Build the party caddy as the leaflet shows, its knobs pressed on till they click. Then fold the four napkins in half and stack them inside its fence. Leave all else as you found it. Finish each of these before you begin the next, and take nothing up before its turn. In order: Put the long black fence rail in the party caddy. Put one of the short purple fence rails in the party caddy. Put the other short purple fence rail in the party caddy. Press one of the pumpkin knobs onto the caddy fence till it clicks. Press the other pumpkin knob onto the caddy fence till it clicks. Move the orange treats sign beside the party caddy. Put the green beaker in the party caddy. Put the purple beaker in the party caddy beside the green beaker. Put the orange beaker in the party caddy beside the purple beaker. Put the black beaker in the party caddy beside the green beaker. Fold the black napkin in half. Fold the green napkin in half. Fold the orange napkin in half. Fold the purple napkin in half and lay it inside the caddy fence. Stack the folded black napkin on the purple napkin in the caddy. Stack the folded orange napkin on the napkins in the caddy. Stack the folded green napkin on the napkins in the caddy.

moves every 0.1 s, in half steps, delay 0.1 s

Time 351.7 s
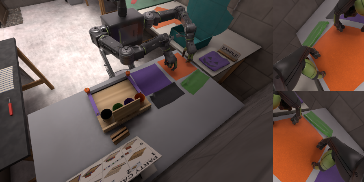C556 R566671430498600503571504430054t515512624i524582625m506582626r490540566l478539560e486622401 L604673454498600504471496596055t515489625i524418626m506418625r490459566l478461559e596626551

R496512502 L496512502
R496508502 L497508499
R498504501 L497504499
R497500499
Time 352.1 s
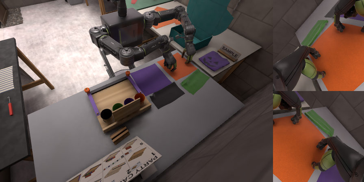C556 R566674430498600503571504430054t515512624i524582625m506582626r490540566l478539560e486624401 L604676454498600504471496596055t515489625i524418626m506418625r490459566l478461559e595627551

L498498501
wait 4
R499498498
hold
hold
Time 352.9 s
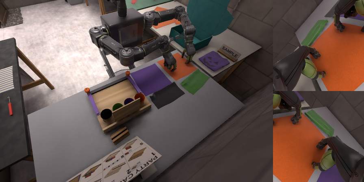C556 R566674430498600503571504430054t515512624i524582625m506582626r490540566l478539560e486625401 L604676454498600504471496596055t515489625i524418626m506418625r490459566l478461559e595627551

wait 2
R498500501
L497500499
R498500501
R496500502 L496500502
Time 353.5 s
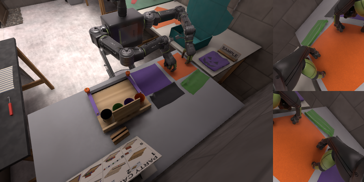C556 R566675430498600503571504430054t515512624i524582625m506582626r490540566l478539560e486625401 L604676454498600504471496596055t515489625i524418626m506418625r490459566l478461559e595627551

R494500505 L494500505
R493500508 L493500508
R493500508 L494500510
R493500508 L494502510
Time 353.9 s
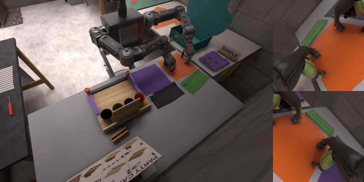C556 R566675431498600503571504430054t515512624i524582625m506582626r490540566l478539560e486625401 L603677455498600503471496596055t515489625i524418626m506418625r490459566l478461559e595626552

R493500508 L493502508500498500500
R494500510 L491500509i500501500
R492502511 L491500509
Rm500498499 L493500508
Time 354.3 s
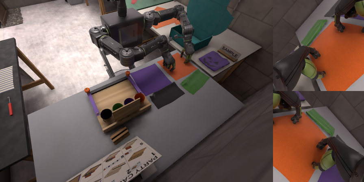C556 R565675432498600503571503430055t515512624i524582625m506584626r490540566l478539560e486625401 L602677456499600503470497595056t515489625i524417626m506417625r490459566l478461559e594626554

R496500505
Li500502500
Rm500497500
hold
R496500502 L496500502i500503500m500502501
R495500503 L496500505
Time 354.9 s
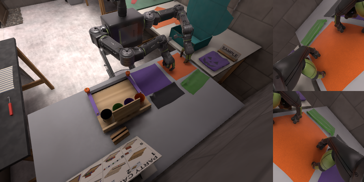C556 R564676433498600503571503430055t515512624i524582625m506582625r490540566l478539560e486625401 L602677457499600503470497595056t515489625i524417626m506417625r490459566l478461559e594626555

R496500505503500501500 L496500505503502501500m500503500
R496500505 L496500505i500499500
R494500505 L495500503504500503500
R495500507m500497501 L496500505
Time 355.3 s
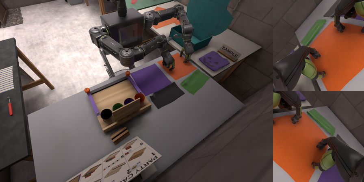C556 R564675434498600504571504430055t515512624i524582625m506582625r490540566l478539560e486626401 L601677457498600503471496596055t515489625i524420626m506417625r490459566l478461559e593625555

R495500507 L496500505m500503500
R495500507 L494500505
R493502508 L494500505m500504500
R493500508 L496500505
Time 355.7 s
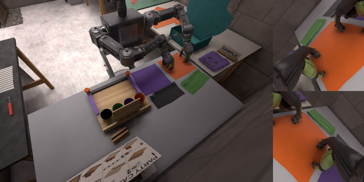C556 R563675435498600504571504430055t515512624i524582625m506583626r490540566l478539560e486626401 L601677458498600504470495595055t515489625i524419626m506418625r490459566l478461559e593625556

L496500505
Rm501496499
hold
Lm500502500
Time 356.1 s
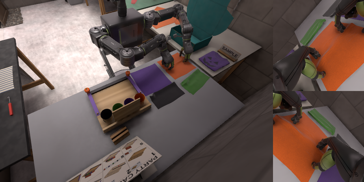C556 R563675436498600504571504430054t515512624i524582625m506582626r490540566l478539560e487626401 L600677459498600504470495595055t515489625i524419626m506419625r490459566l478461559e593625556

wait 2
Rt500503500i500499500m499498500 Lt500498500i500501500
Rt500508500i500496500m499496500r500500498l501500498 L497500499t500493499i500504499m500504499r500500499l501500499
Rt500503500i500499500m499499500r500500499l501500500 Lt500498500i500501500m500502500r499500500l501500500
Rt500507500i500496500m500496500r500500499l500500499 Lt500493499i500504500m500505499r500500499l501500499
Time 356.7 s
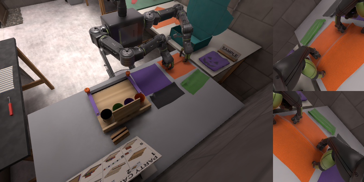C556 R563675436498600504571504430047t515517624i524580625m506578625r490540565l479539559e487626401 L600677459497600504470495595049t515485624i524421625m506420625r490459565l479461559e593625556

Rt500499500i500499500m500500501r500500501l500500501 Lt500501500i500500501m500500501r500500501l500500501
R499498498t500503500i500498500m500498500l500500499 L500498500t500496500i500502500m500502500l500499500
Rt500501500i500496500m500496500l500500501 L499498498i500505500m500504500l500500501
R499500498t500503500i500498500m500498500l501500500 Li500502500m500502500
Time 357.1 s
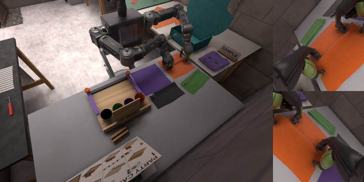C556 R563675436498600504571504430044t515519624i524578625m506577625r490540566l479539559e487626401 L600677459497600504470495595045t515482624i524421626m506422625r490460566l479461559e593625556

Rt499500500i500497500m500497500l500500501 L499498498t500493499i500505499m500504499r500500498l500500499
Rt500504500l500500499 Lt500498500i500502500m500501500r500501500l501500500
Rt500499500i500499500m500499500l500499500 Lt500494499i500504499m500503499r500500499l500500499
Rt500505499i500498499m500497499r500500499l500500499 Lt499500500i500501500m500500501r500500501l500500501
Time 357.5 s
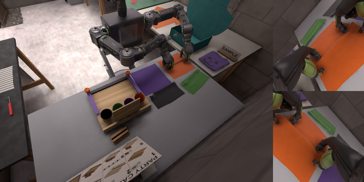C556 R563675435498600504571504430038t515521624i524575625m506575625r490540566l478539559e487626401 L601677459497600505470495595037t515478624i524425625m506426625r490460565l479461559e593625556

R499500498t500501500i500497500m500496500r500500501l500500501 Lt500495499i500503500m500503500r500500499l500500499
Rt500504500i500498500m500498500r500500499l501500500 L499498498t500501500i500500501m500500501r500500501l500500501
Rt501508499i499496500m500496499r500500497l501501498 Lt500495500i500503500m500503500r500500499l500500499
Rt500501500i500499500m500499500r500500499l501500500 L497498499t500501501i500501500m500501500r500500501l500500501
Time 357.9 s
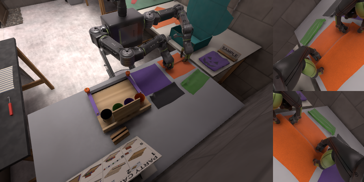C556 R563676435498600504571504430033t515524624i524572625m506573625r490540566l479539559e486626401 L601677458497600505470495595032t515475623i524428625m506428625r490460565l479461559e593625556

Rt500504499i500497499m500496499r500500499l500500499 L497498499t500495499i500503499m500503499r500500499l500500499
Rt499498500i501500500m500501500r500500502l500500502 Lt500501500i500501500m500501500r500500501l500500501
Rt500504500i500498500m500498500r500501500l499500500 L499498498t500495499i500503500m500503500r500500499l500500499
Rt500508498i499496499m500496499r500500498l500500498 Lt500501500i500499500m500500501r500500501l501500501
Rt501511497i499495499m500495499r500500497 Lt500495499i500502499m500503499r500500499l501500499
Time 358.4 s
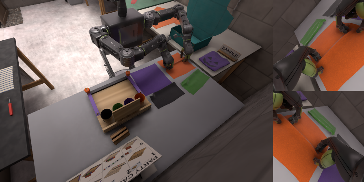C556 R563676435498600504571505430027t515528623i524570625m506571624r490540565l479539559e486626401 L601677458497600505470495595027t515472623i524430625m506430625r490460565l478461559e593625555

R500498500t500498501i500501501m500501501r500500501l501500501 Lt500504501i500501500m500500501r500500501l500500501
Rt499493502i501500501m500499501r500500503 Lt500502501i500503500m500503500
Rt499495502i500502501m500501501 L497498499i500502501
R499498498t500496501i500499500m500498500l500500501 Lt500498500i500499500m500501499
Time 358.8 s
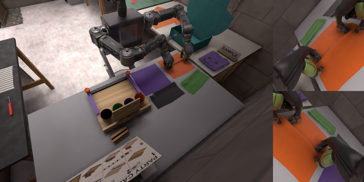C556 R563676435498600504571505430023t515530624i524567625m506568625r490540565l479539559e487626401 L601677458497600505470495595025t515473624i524433625m506433625r490460566l478461560e593625555

Rt500504500r500500499 Lt501491499i500502500m500503499r500499498l501500498
Rt500499500i500501500m500501500r499500500 Lt501486497i499505499m500506498r500500497
Rt500498500i500499500m500500501 Lt501488497l501500497
Rt500500501i500497500m500497500r500500501 Lt500491497i499505499m500505499r500500497l501500497
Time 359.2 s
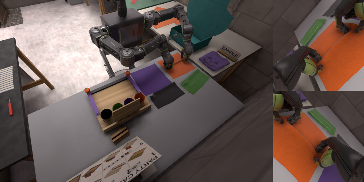C556 R563676435498600504571505430022t515530624i523567625m506567625r490540566l479539560e487626401 L601677458497600505470495595011t516463622i523436625m506438624r490460564l479461558e593625555

Rt500504500i500499500m500499500r501500500 L499498498i500504499m500504499r500500497
Rt500502500i500498500m500497500 Lm500503500l500500498
Rt500504499m500497500r500500499 Lt500500501r500500497l500500498
Rt500501500i500497500m500496500r499500500 L497496499t500499500l500500498
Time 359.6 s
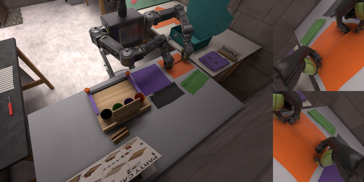C556 R563676435498600504571505430018t515531624i523565625m506565625r491540566l479539560e487626401 L601677458497600505470495595001t516457620i523440624m506442623r491460561l479461555e594626555

R499498498t500499500i500501500m500499500 Lt500498500i500502500m500502500r499500497l500499498
Rt500504499i500498500m500498499r500500499l500500499 Lt500496499i500503500r499499498l500499498
Rt500501500i500498500m500499500r500500501l501500500 L499498498m500502500
Rt500504499i500498499m500498499r501500500l500500499 Lt500499500r500499499l500499499
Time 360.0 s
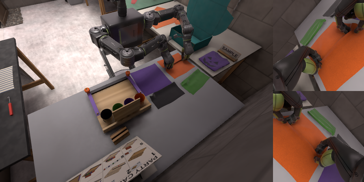C556 R564676435498600504571505430014t515533624i523563625m506562625r490540565l479539559e487626401 L601677458497600505470495595000t516456621i523441624m506443623r490460558l479460552e594626555

Rt501507498i500497499m500496499r500501498l500500498 Lt500501501i500501500r500499499l500499499
Rt500501501i500497501m500497501r500500501l500500501 Lm500501500
Ri500499501r500500501l500500501 Lt500496499i499503499m500503499r500498499
Rt499495502m500502501 Lt500494498
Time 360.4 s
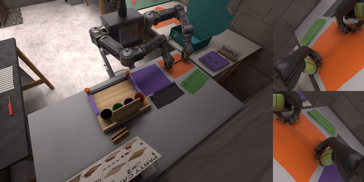C556 R564676435498600504571505430007t516537623i523560625m506558625r490540566l479539559e487626401 L601677457497600505470495595000t516457622i523442624m506444623r490458557l478459551e594626555

Rt500504499i500498499m500497499r500500499 Li500503499m500503499
Rt500505500i500495500m500495500r499500500 Ll500499500
Ri500496500m500495500 Li500503499
Rt500503500i500496500m500495500
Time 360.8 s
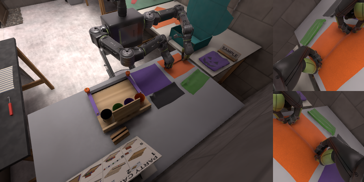C556 R564676435498600504571505430002t515539624i523557625m506555625r490540566l478539560e487626401 L601677457497600505470495595000t516456622i523443624m506444624r490457556l478458551e594626555

Rt500504500i500495500m500495500
Rt500505500m500494500r501500500 Lt500494498
Rt500506500i500495500m500494500
Rt500504500i500494499
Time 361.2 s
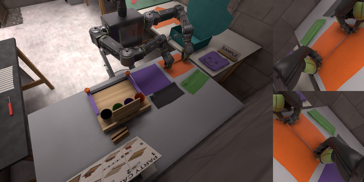C556 R564675435498600504571504430000t515539625i524553626m507552627r490540566l478539560e487626401 L601677457497600505470495595000t516456622i523443624m506444624r490457556l478458551e594626555

Rt500504499m499496498 Lm500504499
R498502501t500511496i499495498m499493496r500500499
R498502501501500502500t501517494i497493497m498490495r500500497l501500497 Li499504499
Rt501521493i497492497m499489495 Lm499504498
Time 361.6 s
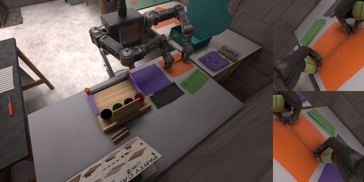C556 R564675435498600504571504430000t516539626i525551626m507551627r490540566l478539560e487626401 L601677457497600505470495595000t516456622i523443624m507444624r490457556l478458551e594626555

Rr500500497
Rr500500497l501500497 Lt500493498
hold
Rr499500497 L499498498
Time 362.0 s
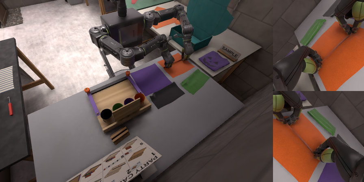C556 R564675435497600504571505430000t516540626i524551626m509551627r491540562l479539556e487626401 L601677457497600505470495595000t516456622i523443624m506445624r490457556l478458551e594626555

Rr499500497l500500498 Lm500504498
Rl500500498 Li499505499m500505498
Rr500501497l500501498
Lt500493497
Rl500501499
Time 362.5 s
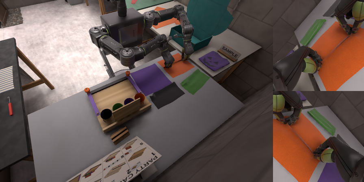C556 R564675435497600504571505430000t517540626i524551626m509551627r490540558l479540552e487626401 L601677457497600505470495595000t516456622i523443625m506445624r490457556l478458551e594626554

Rr500501499l500501499 Li500505498
Lt500492497
Rr500502499l500501499
hold
L500500500
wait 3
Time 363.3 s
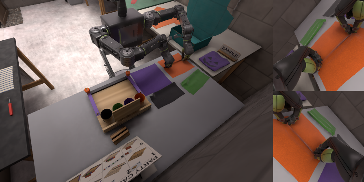C556 R564675435497600504571505430000t517540626i524551626m509551627r490543556l478542551e487626401 L601677457497600505470495595000t517456622i524443625m506445624r490457556l478458551e594626554

R499498498 L499494498
R501494497 L501490497
R502484495499500498500 L502482495497500499500
R503474492496500497500 L503474492
R503468489496498497500 L502468490496500497500
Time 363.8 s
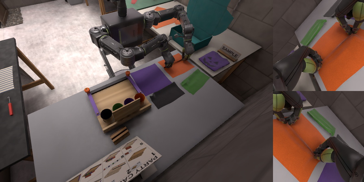C556 R564674434497600504571505430000t517540626i524551626m509551627r490543556l478542551e487625401 L602675457497600504470495595000t516456622i524443625m506445624r490457556l478458551e594626554

R505464488496498497500 L503464489496502497500
R504462487496500497500 L505460488496502497500
R504460487495500496500 L506458486496500497500
R506458486495500496500e499470503 L506458486496500497500
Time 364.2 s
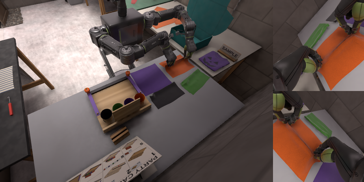C556 R566667432499600501572502430000t517540626i524551626m509551627r490543556l478542551e486621401 L603668454499600501471498596000t516456622i524443625m506445624r490457556l478458551e595626553

R508458485496498497500e497460504 L506458486495502496500
R509460482496498497500e496454505 L508460485496502497500
R508462480496500497500e498464505 L509462482495500498500
R511464474496500497500 L512464476
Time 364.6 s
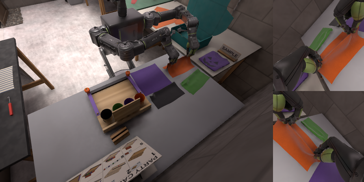C556 R568658428501600498572498431000t517540626i524551626m509551627r490543556l478542551e485614401 L605660451501600498472502596000t516456622i524443625m506445624r490457556l478458551e596626549

R516466469 L517466471496500497500
R519470463497500499500 L518470466
R519472463 L518472466
R521472462497500499500 L519472463499500498500
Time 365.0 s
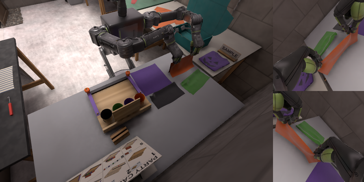C556 R572652422502600497572496431000t517540626i524551626m509551627r490543556l478542551e485610402 L609653445502600496472504596000t516456622i524443625m506445624r490457556l478458551e599626543

R522472459496500497500 L521470462
R521474462 L521472462496500497500
R520476465 L520474465
R516478469499500498500 L517478471
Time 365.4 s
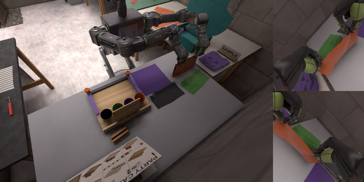C556 R577646413503600495572494431000t517540626i524551626m509551627r490543556l478542551e486609403 L614647436503600495472506596000t516456622i524443625m506445624r490457556l478458551e602626533

R511482474 L512482476
R507490483 L507490483499500498500
R503498492497500499500 L503498492
R496510502 L496508502
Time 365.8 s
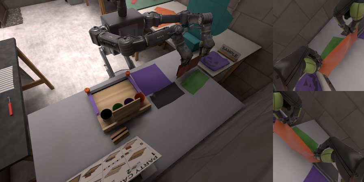C556 R580643408504600495572494431000t517540626i524551626m509551627r490543556l478542551e487608404 L617644431503600494472506596000t516456622i524443625m506445624r490457556l478458551e603626527

R493520508e499504498 L493518508
R490526512 L490526512497500499500
R488526515499500498500 L489528514
R485528519 L488528520
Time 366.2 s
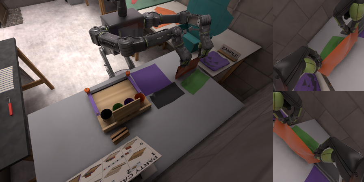C556 R580647409504600494572493431000t517540626i524551626m509551627r490543556l478542551e487609404 L616648432504600494472507596000t516456622i524443625m506445624r490457556l478458551e603627529

R484528522499500498500 L484528522499500498500
R483528524 L483528524
R482526525497500499500 L483526524497500499500
R482526525 L482526525
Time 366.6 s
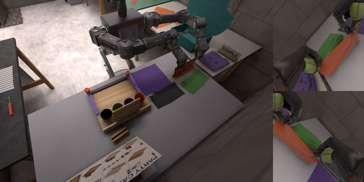C556 R577654413505600493572492431000t517540626i524551626m509551627r490543556l478542551e486612402 L614655436505600493472508596000t516456622i524443625m506445624r490457556l478458551e601628536

R483526527 L483524527
R483526527499500498500 L483524527499500498500
R483524527 L482524525
R482524525 L482524525497500499500
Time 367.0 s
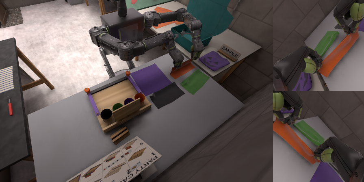C556 R574660418506599491572490431000t517540626i524551626m509551627r490543556l478542551e485615401 L611661442505599491472510596000t516456622i524443624m506445624r490457556l478458551e599628544

R482524525497500499500 L482524525497500499500
R482522525 L483522524
R483518524 L485518523
R486518521 L486516521499500498500
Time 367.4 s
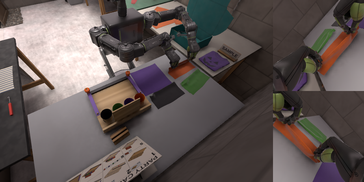C556 R570665424506599490572488432000t517540626i524551626m509551627r490543556l478542551e486617401 L607666447506599490472511595000t516456622i524443624m506445624r490457556l478458551e596626551

R486518521499498498500 L488518520
R486516521 L487516518
R487514518 L487514518498500501500
R487512518498500501500 L487514518
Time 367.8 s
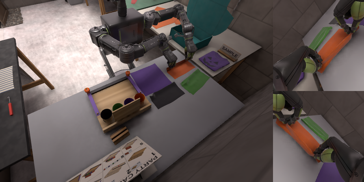C556 R568669428507599489572487432000t517540626i524551626m509551627r490543556l478542551e486620401 L605671451507599489472512595000t516456622i524443624m506445624r490457556l478458551e593625556

R487512518e507520505 L487514518499500498500
R486512521499500498500 L487510518
R485510519 L487508518
R488506515 L489508517
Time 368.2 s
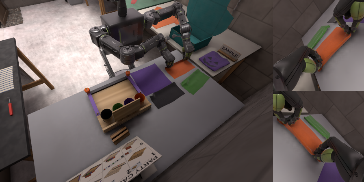C556 R565673432507599489572487432000t517540626i524551626m509551627r490543556l478542551e487623402 L602674455507599488472513595000t516456622i524443624m506445624r490457556l478458551e590623560

R491506514e505520506 L489506514e490498516
R494504510e505526504 L494504510e493504513
R494502505e505520504 L496502505
Re501514502
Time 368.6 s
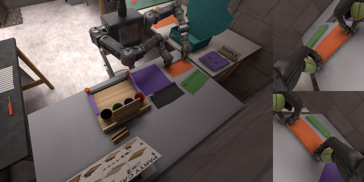C556 R564674435508599488572486432000t517540626i524551626m509551627r490543556l478542551e488627402 L600675458507599488472513595000t517456622i524443625m506445624r490457556l478458551e588622563

hold
hold
hold
hold
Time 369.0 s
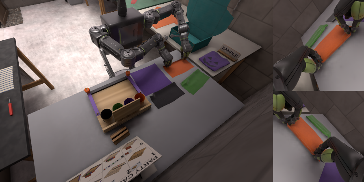C556 R563674435508599488572487432000t517540626i524551626m509551627r490543556l478542551e488628402 L600676458507599488472513595000t517456622i524443625m506445624r490457556l478458551e588622563

Lt500493497
Rt500512495i498497498m497495496r500499502l500499501 Lt499498499i499502499m500501499r500501502l501501501
Rt499499498i500510501m498506498r500499503l501498506 Lt499508501i500496500m500495500r500504504l501501503
Rt499490498i500512499m498514498r500498508l501498505 Lt498515502i500492501m500490501r500502508l501502504
Rt499487499i500513499m499515499r500499505 Lt499516502i500492501m500490501r500501507l501502507
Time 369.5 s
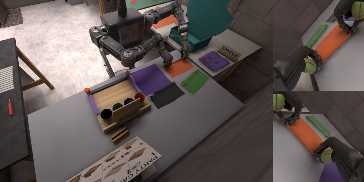C556 R563674435508599488572487432000t516540624i524556626m507553625r490542558l479540554e488628402 L600676458507599488472513595002t516459623i524441624m506443624r490460559l479459553e588622563

Ri500508499m500510500l500500502 Lt499510501
Rt500495500r500500502l500500502 Lr500500502
Rt500499500i500501500 Lr500500501l500500501
Rr500500502l500500502
Rr500500502
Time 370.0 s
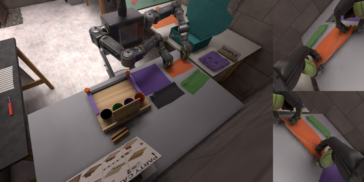C556 R563674435508599488572487432023t515528624i524566625m506566625r490541564l478539558e487628402 L600676458507599488472513595022t515472624i524434625m506434625r490460566l479461559e588622563

hold
R498496501l501500501 L497496499
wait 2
R499496498 L498496501
R499492498503500501500 L497492499501500502500
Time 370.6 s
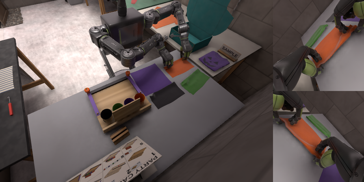C556 R563674435507599488572487432023t515528624i524566625m507566625r490541566l479539559e488628402 L600675458507599488472513595022t515472624i524434625m506434625r490460566l479461559e588622563

R499490498504502503500 L499488498504500503500
R499486498506502503500 L499486498506500503500
R499482498510500506500t500493500i500507500m500507500 L499482498510498506500t500506500i500494500m500494500
R500478496511502508500t500484500i500516500m500516500e500482500 L499478498513498507500t500516500i500484500m500484500e506500490
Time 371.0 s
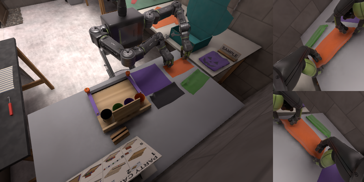C556 R563672435505600492572491431023t515528624i524566625m507566625r490541566l479539560e487628402 L600673458505600492472509596023t515472624i524434625m506434625r490460566l479461559e589622562

R500476496511502508500e501474502 L499476498513498507500e515508481
R499476498513502507500i500509500e501476502 L499478498513498507500
R499478498512500505500e501478502 L501476497510500506500
R499484498507500505500e502476504 L497484499507500505500
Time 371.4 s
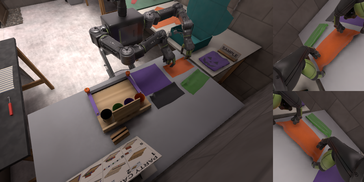C556 R563667435499600501571501430053t515513624i524581625m507581625r490541566l479539560e487624402 L601668458499600501470499595053t515487624i524419625m506419625r490460566l479461559e592624558

R497490499505500504500e502480504 L497488499505500504500
Re501490502
hold
hold
